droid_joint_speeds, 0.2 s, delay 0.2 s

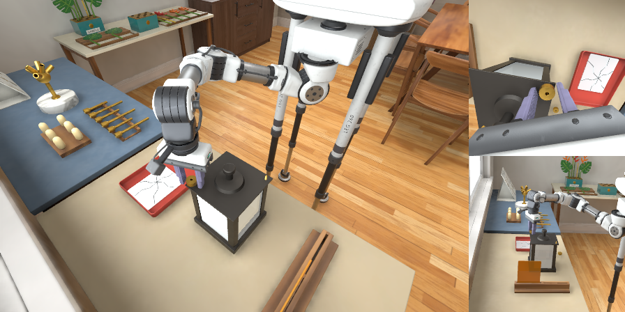R joints 52 104 -79 88 -76 101 16, 778 -62 206, 0 0 -100, 37 -93 0, 38. Torso joints 537. Base. Camera 995 247 662, -55 -43 -71, -61 79 -1

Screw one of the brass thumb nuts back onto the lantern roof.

[0.03, 0.10, -0.08, 0.02, 0.09, -0.08, -2.24, 0.65, -0.001, 0.000, 0.000, 0.00]
